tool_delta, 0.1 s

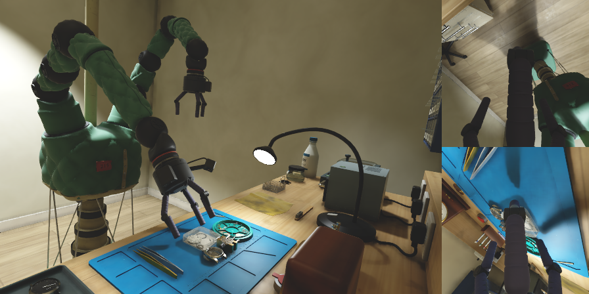R -28 256 527, 55 74 -39, -61 67 42, 85. L -105 45 981, 0 100 0, -60 0 -80, 102. Camera 292, 1 15 99, 100 -9 0

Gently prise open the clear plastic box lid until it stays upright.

R501501495508500500500 L500500500500500500500
